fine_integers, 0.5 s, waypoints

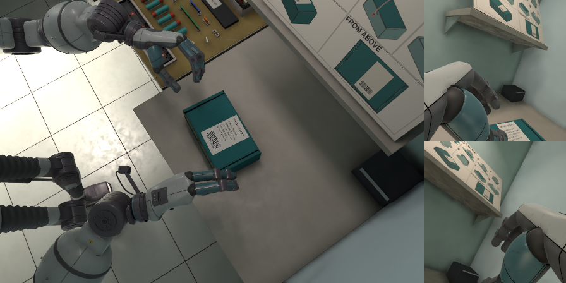R 639 -297 190, 84 -11 -52, 51 -14 85, 60, tips 21 18 153, 30 98 154, 6 98 154. L 649 -5 184, 15 -82 -56, -95 4 -31, 40, tips 21 -28 153, 30 -88 155, 6 -88 155. Base. Camera 613 -455 934, 6 33 -94, 94 -34 -6
63921,-29662,19000,17456,14269,8599,5976,2100,1767,15301,3018,9757,15431,565,9809,15412,64896,-544,18409,15349,-18870,11303,3955,2093,-2792,15300,3007,-8774,15477,579,-8800,15467,0,0,0

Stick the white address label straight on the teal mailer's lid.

done
